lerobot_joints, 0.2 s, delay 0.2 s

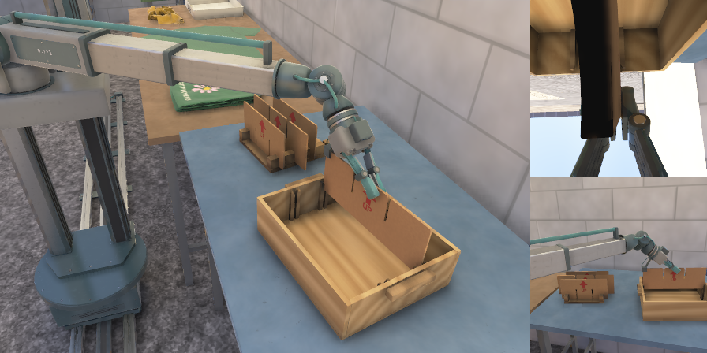R joints -50 90 206 227 -37 -53 -128, 798 716 1015, 76 15 -63, -19 98 0, 3. Torso joints 665. Camera 1331 333 1484, -78 24 -57, 30 95 0
{"j1.pos": -49.9, "j2.pos": 90.3, "j3.pos": 206.2, "j4.pos": 227.2, "j5.pos": -37.4, "j6.pos": -53.3, "j7.pos": -128.0, "grip.pos": 3, "t1.pos": 665.4}

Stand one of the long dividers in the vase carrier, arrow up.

{"j1.pos": -49.9, "j2.pos": 86.7, "j3.pos": 207.0, "j4.pos": 227.7, "j5.pos": -39.0, "j6.pos": -50.5, "j7.pos": -125.3, "grip.pos": 0, "t1.pos": 665.4}
